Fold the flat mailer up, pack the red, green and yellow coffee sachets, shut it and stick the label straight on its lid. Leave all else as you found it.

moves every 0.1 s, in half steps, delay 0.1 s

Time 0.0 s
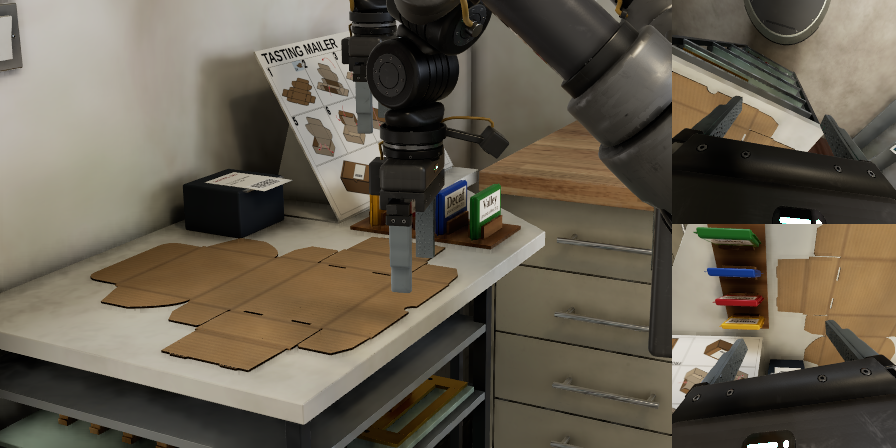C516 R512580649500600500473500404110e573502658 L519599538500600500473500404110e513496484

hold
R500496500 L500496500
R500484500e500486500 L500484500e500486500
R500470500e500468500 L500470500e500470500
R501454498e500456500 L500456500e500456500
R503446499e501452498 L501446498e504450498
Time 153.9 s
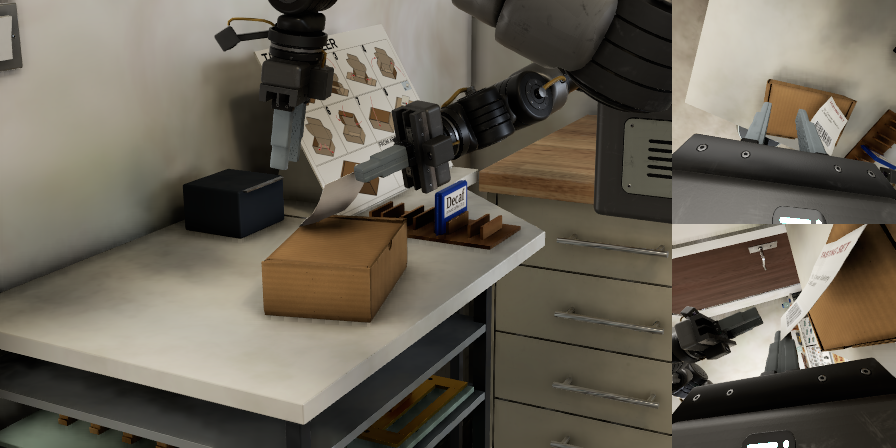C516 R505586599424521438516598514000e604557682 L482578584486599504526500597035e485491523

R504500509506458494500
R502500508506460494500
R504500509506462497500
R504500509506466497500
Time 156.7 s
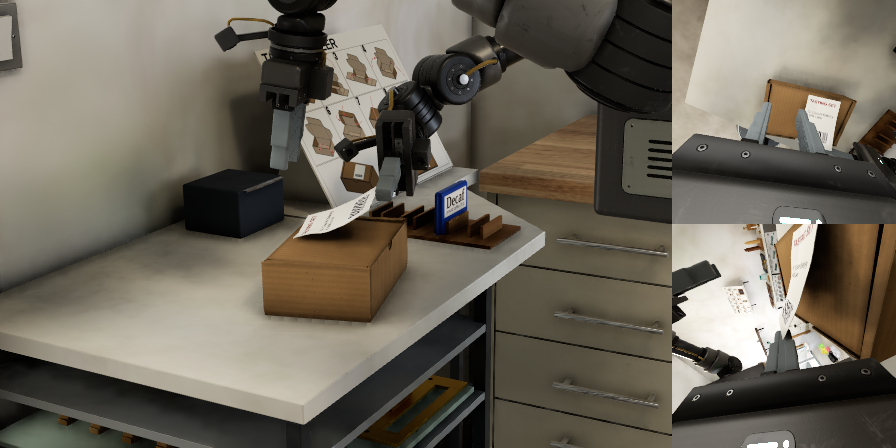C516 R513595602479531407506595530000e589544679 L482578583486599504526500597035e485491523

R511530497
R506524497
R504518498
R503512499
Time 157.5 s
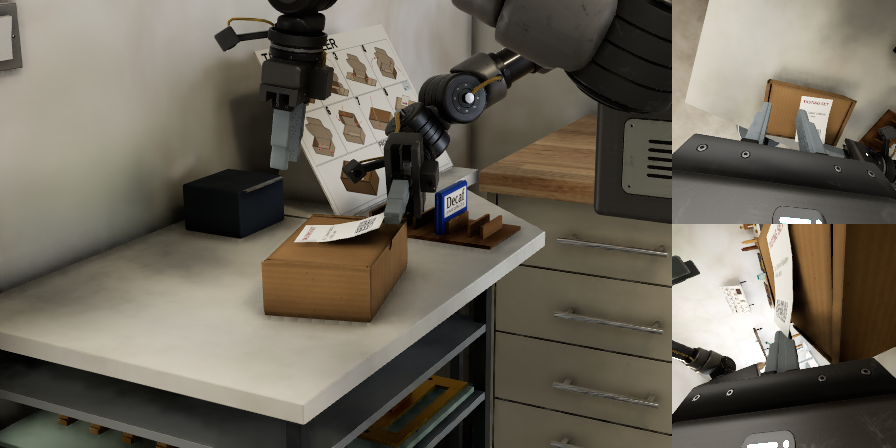C516 R515601601479531407506595530000e590548679 L482578584486599504526500597035e485491523

R500500496501504498500 L507530525
R500500493501506498500 L512560551500498500500
R500502493500508500500 L517576566
R498502496499508502500 L516572565500498500500
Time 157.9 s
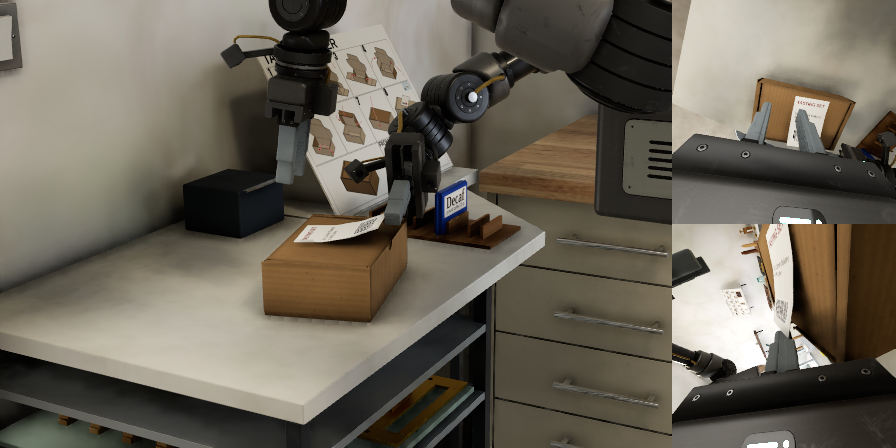C516 R515601600476532408508595531000e591549679 L484586590486599503525500597035e486495529

R500502493498508499500 L513564554
R498500492500506500500 L510556543
R500500493500504500500 L508548535
L510544531
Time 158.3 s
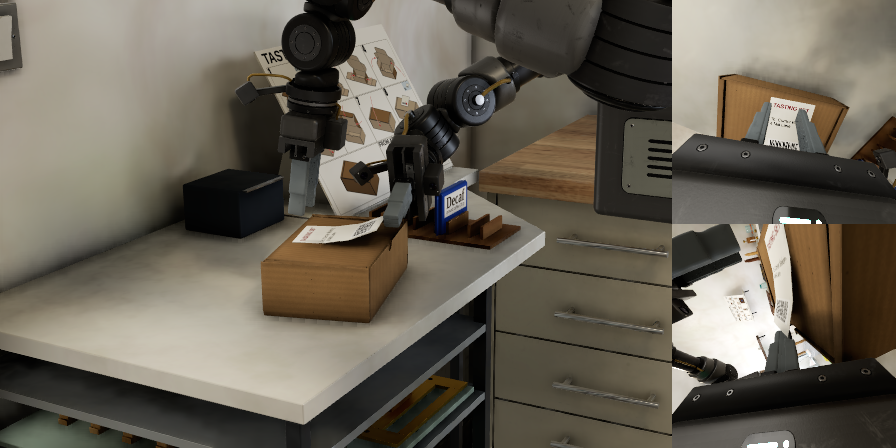C516 R515602599472531409509595530000e592550679 L486598600487599503525500597035e490505541

L506528522
hold
L500500500
hold
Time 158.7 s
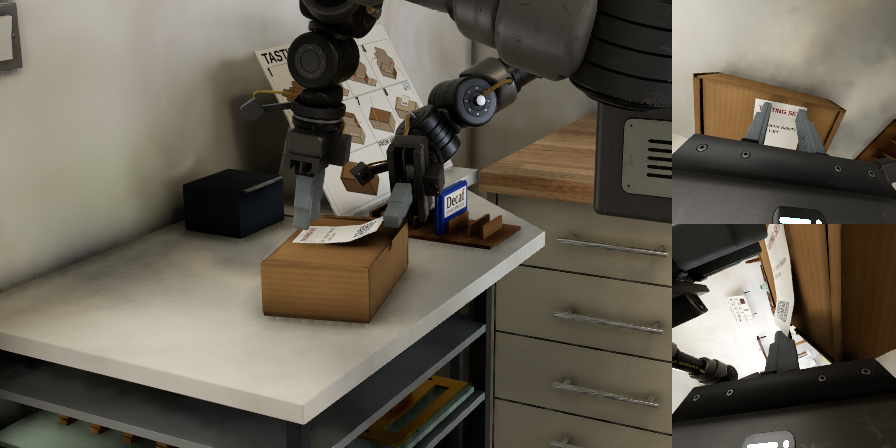C516 R515602599472531409509595529000e593550679 L487603604486599503525500597035e492510545

hold
hold
hold
hold
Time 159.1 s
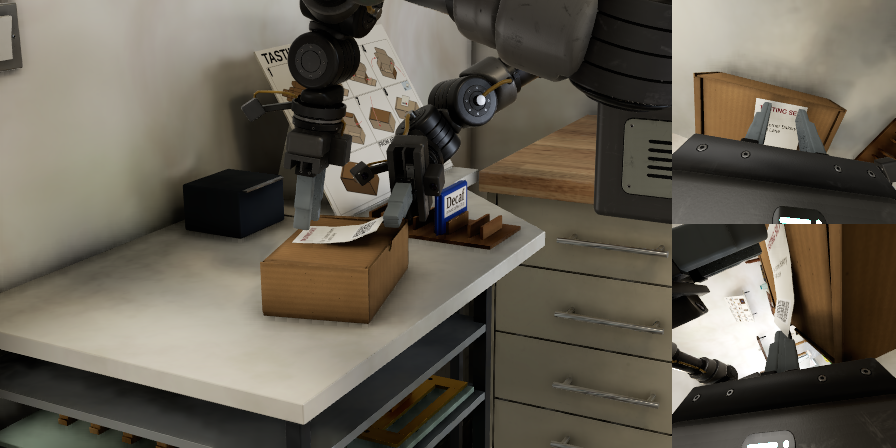C516 R515602599472531409509595529000e593550679 L487603604486599503525500597035e492510545

hold
R501498498500502500500
R500498496500506500500
R500500493500508500500
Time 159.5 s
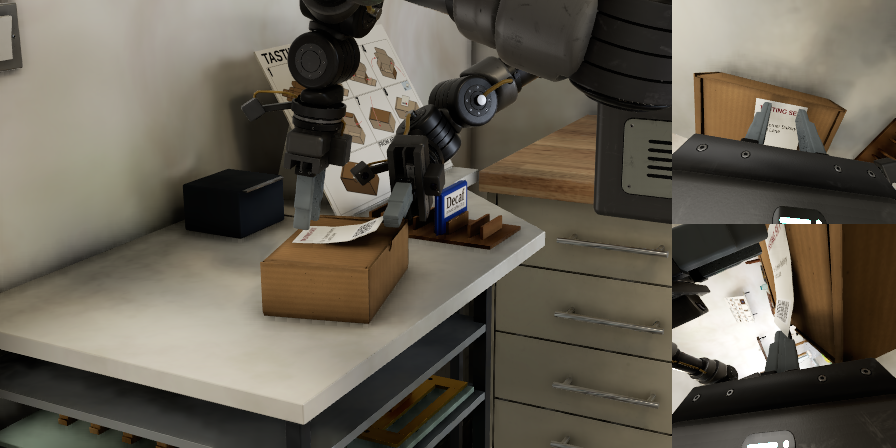C516 R515602599471531410510595529000e593550679 L487603604486599503525500597035e492510545

R500500493500506500500
R499500495500504500500 L502506497500502500500
L501510494
L501514494500502500500
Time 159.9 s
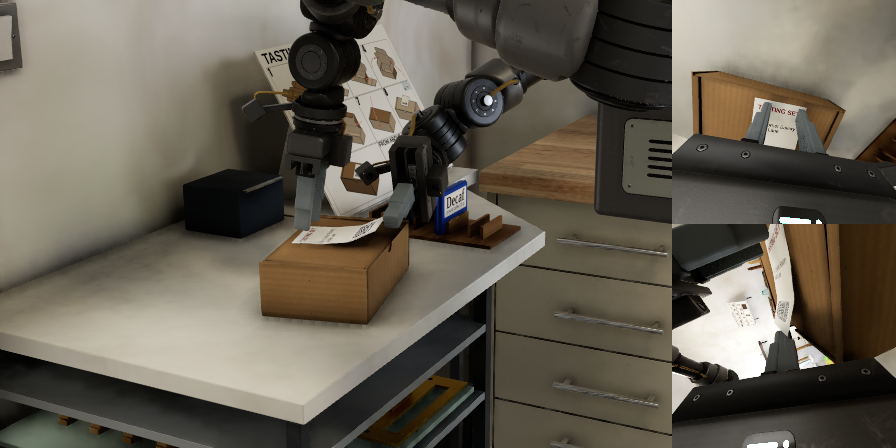C516 R515602598467531411511595529000e594551680 L487604604486599503526500597035e492510545

L501512498
L501510498
L500508500
L500508500
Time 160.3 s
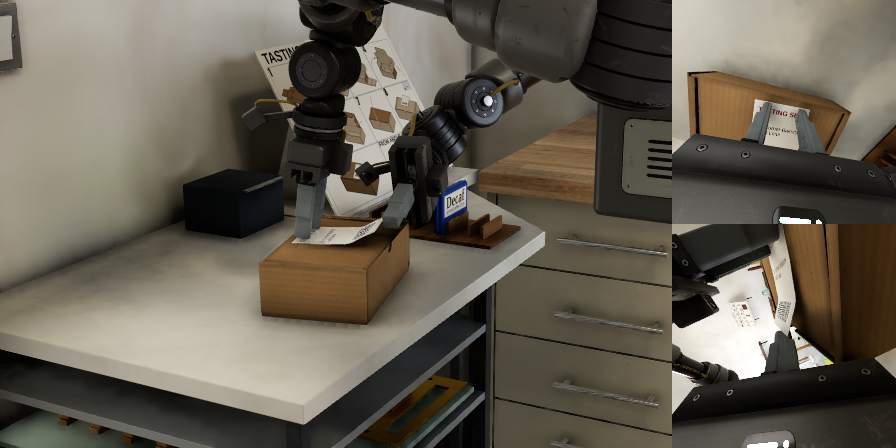C516 R515602598467531411511595529000e594551680 L487606603486599504526500597035e491512545

L500510500
hold
hold
hold
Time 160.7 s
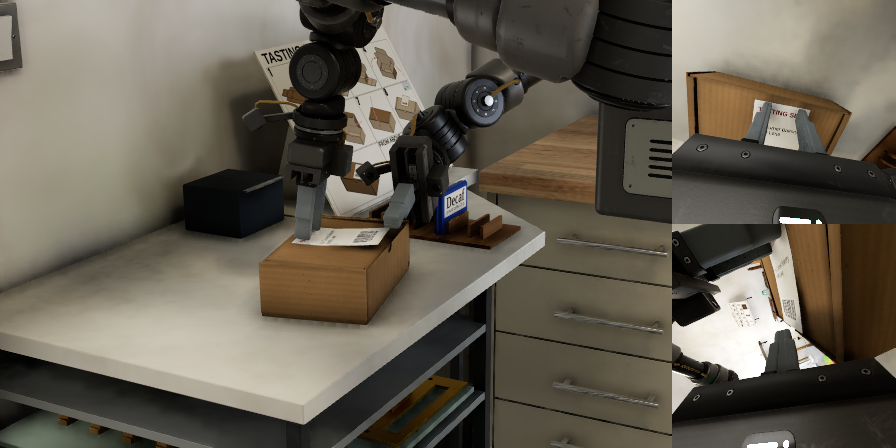C516 R515602598467531411511595529000e594551680 L487606603486599504526500597035e491512545

hold
R506476513 L500510500500502500500
R514454527500500500540 L500510500500504500500
R523440544500500500540 L500510500500506500500
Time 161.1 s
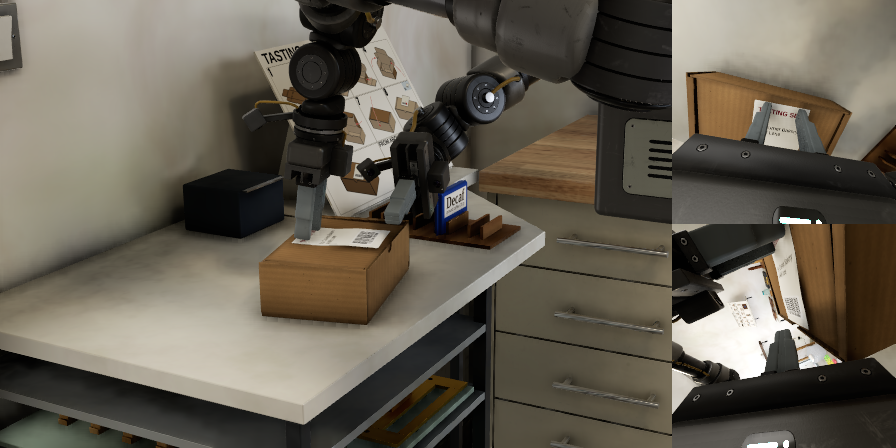C516 R516599599467531411511595529000e595551680 L487606603486599504527500596035e491512545

R531442555500500500540
R535444567500500500534 L500510500498506499500
R540446574e562452524
R541448577 L500510500500504500500
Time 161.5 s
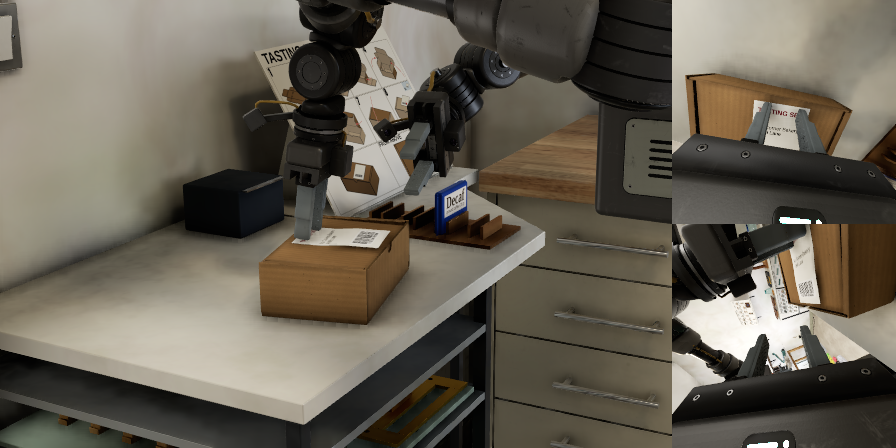C516 R522587611466531411511595529050e605543685 L487606603487599504530500595035e491512545

R539452571
R527470546
hold
hold
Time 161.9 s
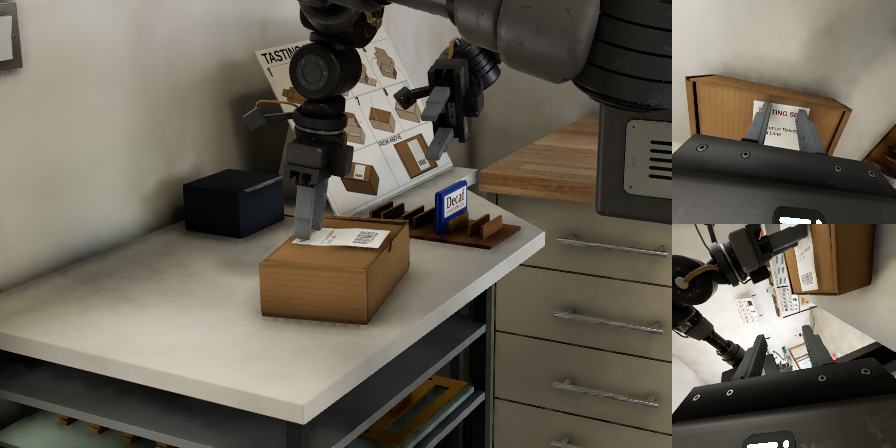C516 R530579622466531411511595529050e617535689 L487606603486599505531500595035e491512545

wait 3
R497502501
hold
hold
R497500501
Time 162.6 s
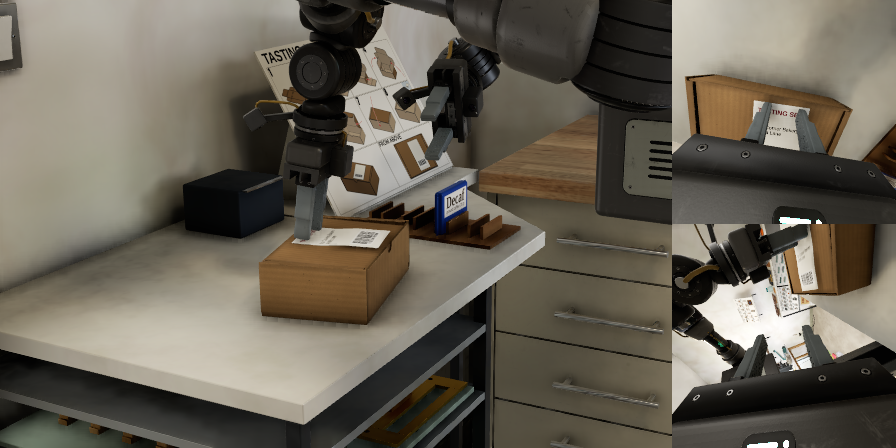C516 R529579622467531411511595529050e617535689 L487606603487599504531500595035e491512545

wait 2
L508494498500500500500e503486499
L520480493500498500500
L538478490500494500500
L550490485500492500500
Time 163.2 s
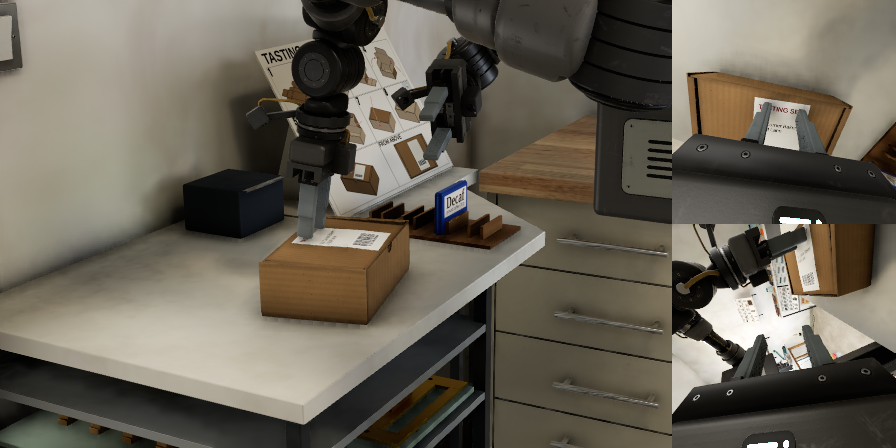C516 R529579622467531411511595529050e617535689 L489605603486599504530500595035e491510545

L539506488500494500500
L516516496
L501522498
L497520501
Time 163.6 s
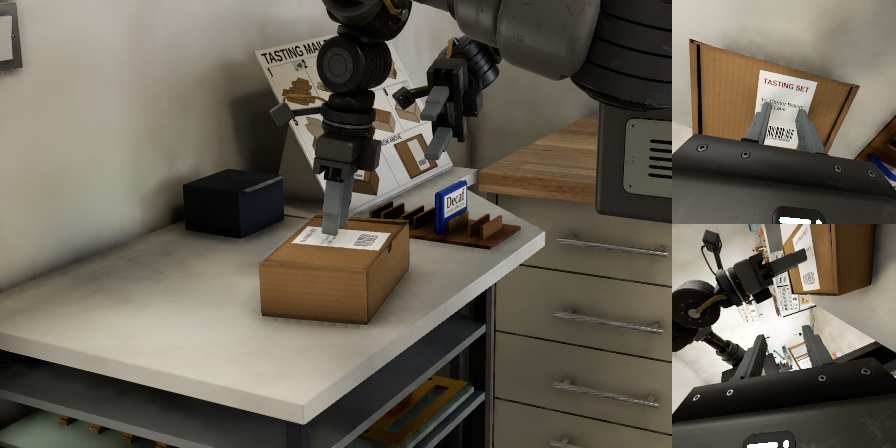C516 R529579622467531411511595529050e617535689 L496605601486599504526500596035e491510545

L500512500
L503504499
L509492496
L522478494
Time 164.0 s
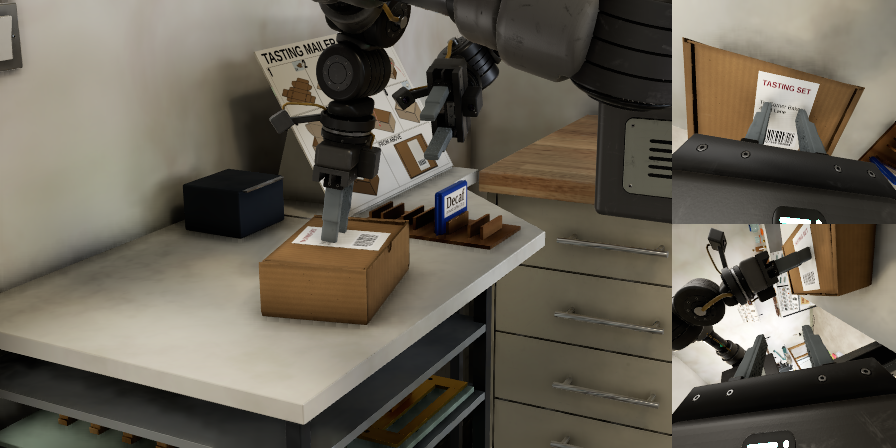C516 R529579622467531411511595529050e617535689 L496607601486599504526500596035e491511545

L538478490
L552492486
L539508488
L516516496
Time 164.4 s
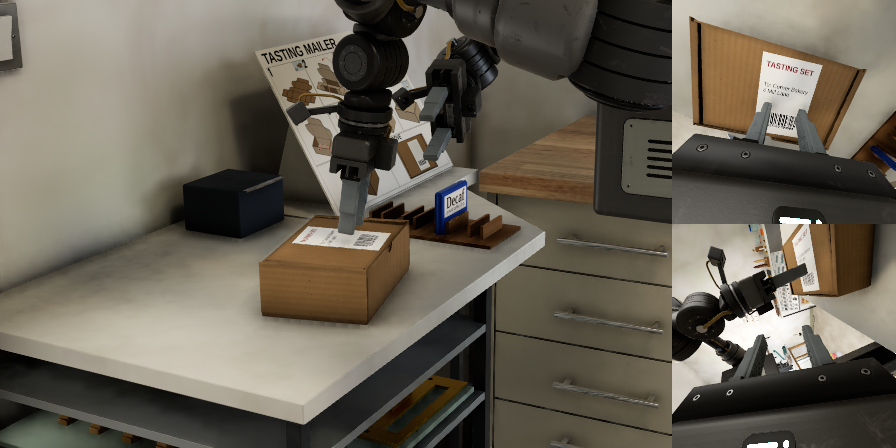C516 R529579622467531411511595529050e617535689 L503604599486599504526500596035e492509545

L500520500
L497520501
L498512499
hold
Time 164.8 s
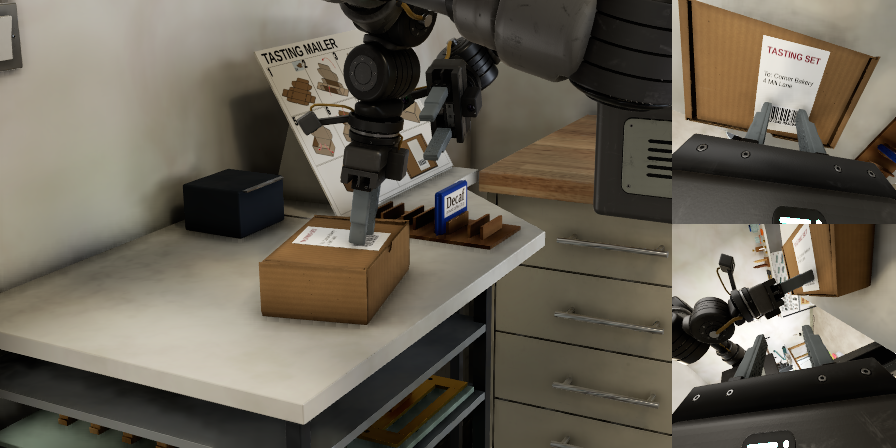C516 R529579622467531411511595529050e617535689 L505607598486599504526500596035e492511546

hold
hold
L501476498
L500446496500500500515
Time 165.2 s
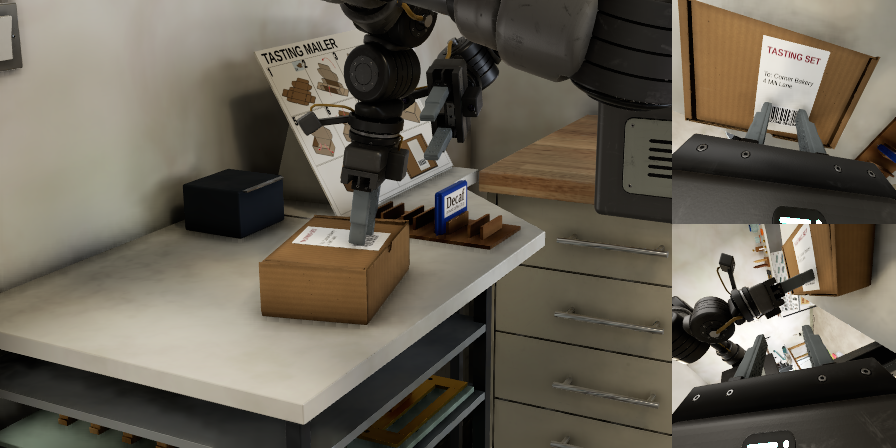C516 R529579622467531411511595529050e617535689 L505607598486599504526500596035e492511546

L493424475e493440468
L489428447e486426448
L484438419e479422428
L479450400e470438413
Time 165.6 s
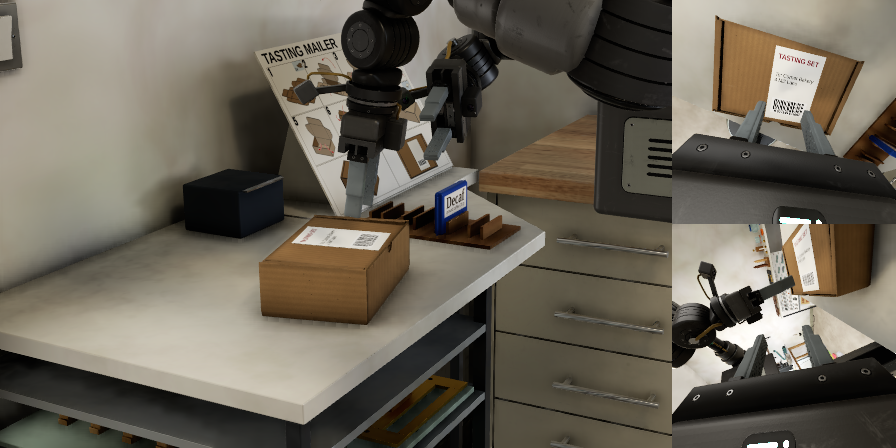C516 R529579623467531411511595529050e617535689 L504595594486599504526500596050e491501540

L477456392e464452403
L476458389e465462397
L476458389e471464391
L479460397e478468395
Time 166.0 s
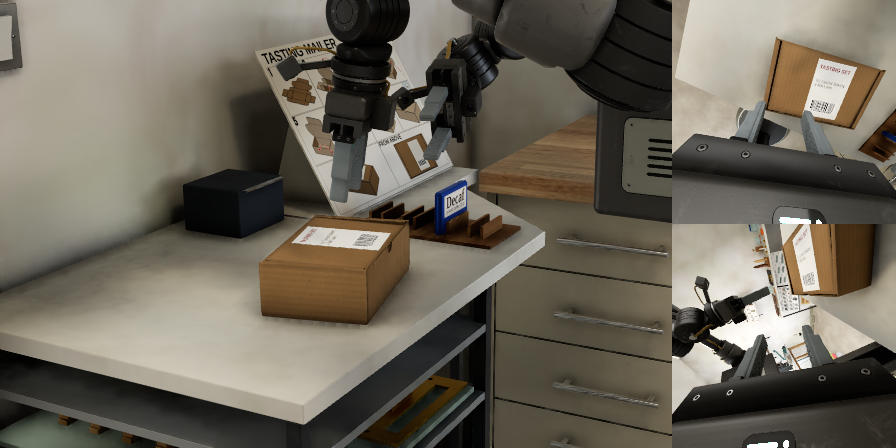C516 R529579622467531411511595529050e617535689 L500585573486599505526499596050e484490521

L487474435
L495490472
hold
L500502504498500499500
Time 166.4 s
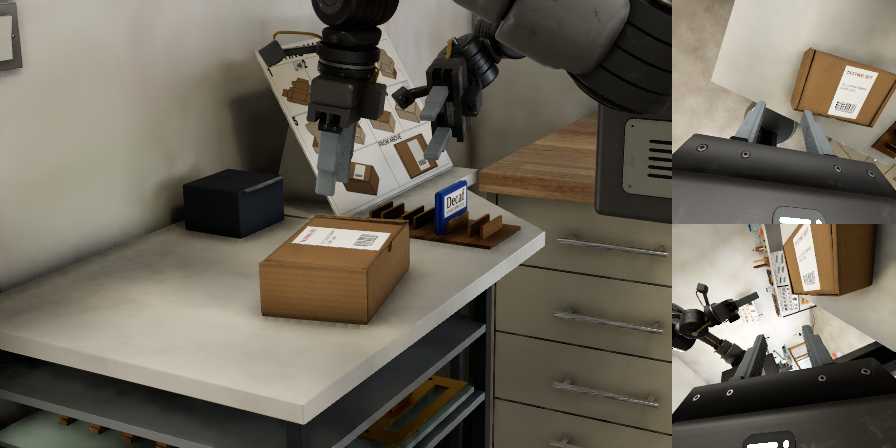C516 R529579622467531411511595529050e617535689 L497580559486599505526499596050e481485507

hold
L501500498
hold
hold
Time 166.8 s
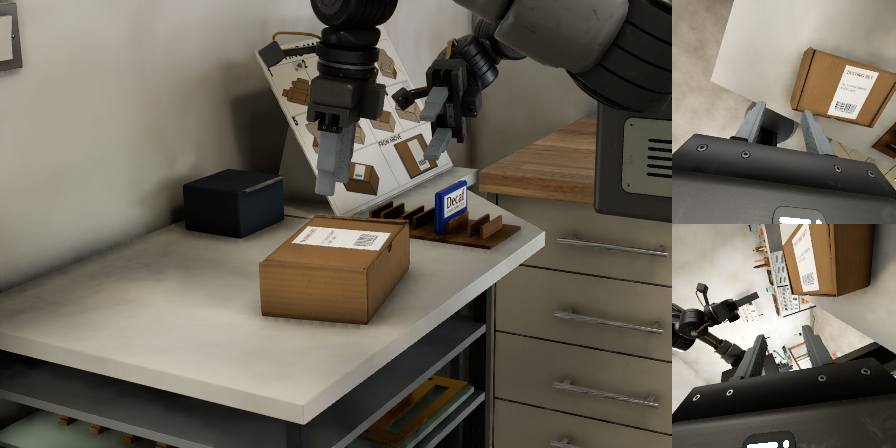C516 R529579622467531411511595529050e617535689 L497580559487599504526500596050e481486507

L499500497
hold
hold
hold
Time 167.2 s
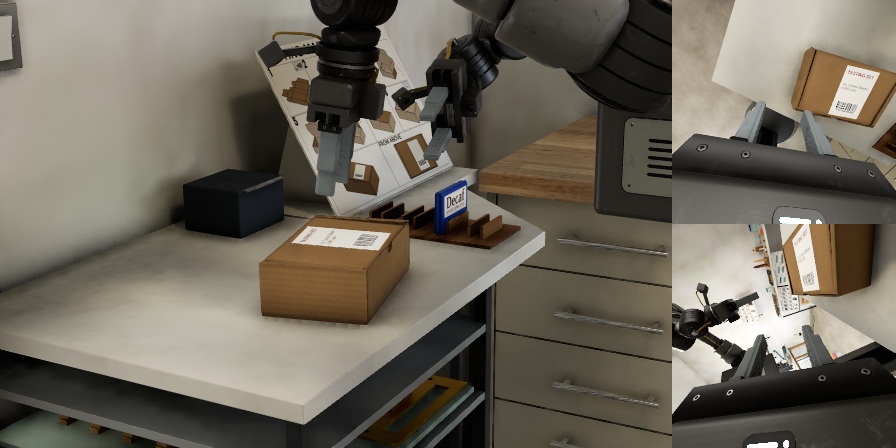C516 R529579622467531411511595529050e617535689 L497580559487599504526500596050e481486506

L501498498
hold
hold
hold
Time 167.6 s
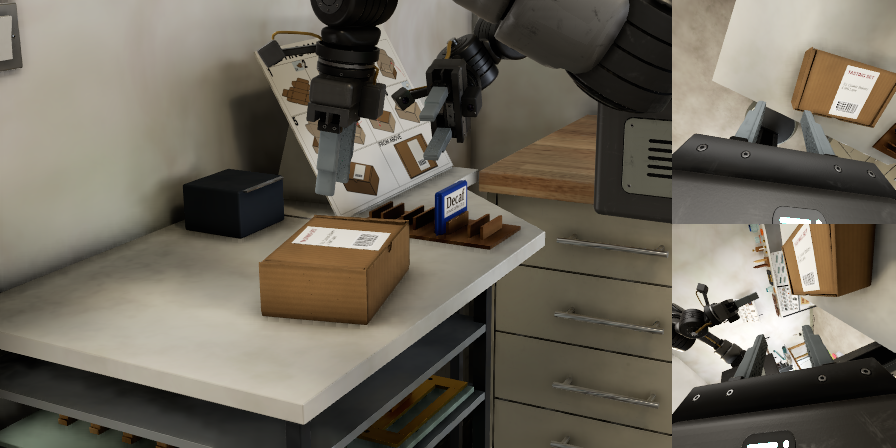C516 R529579622467531411511595529050e617535689 L497580559487599504526500596050e481485506

R500500500
hold
hold
hold
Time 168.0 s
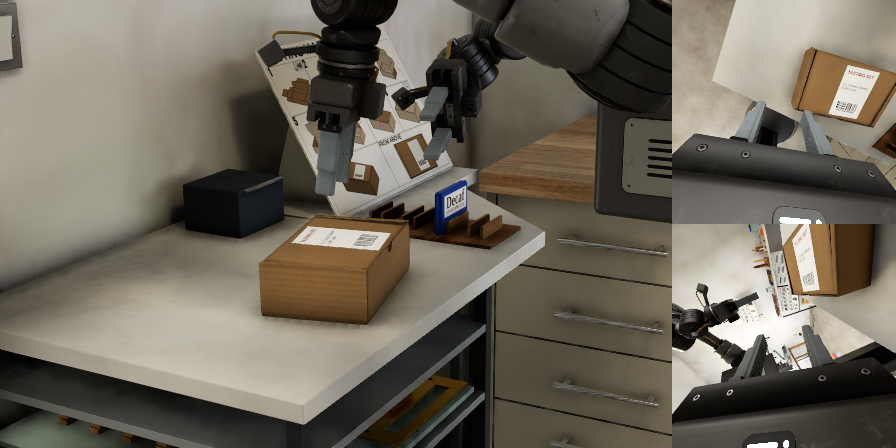C516 R529579622467531411511595529050e617535689 L497580559487599504526500596050e481485506

hold
hold
hold
hold
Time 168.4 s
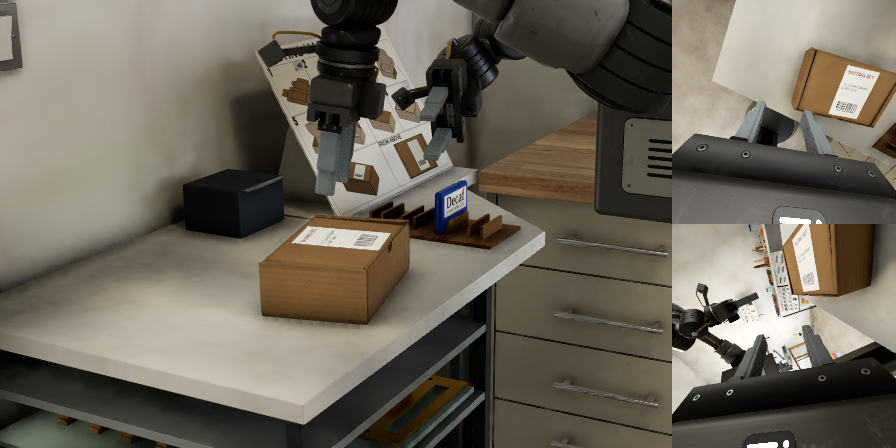C516 R529579622467531411511595529050e617535689 L497580559487599504526500596050e481485506

done
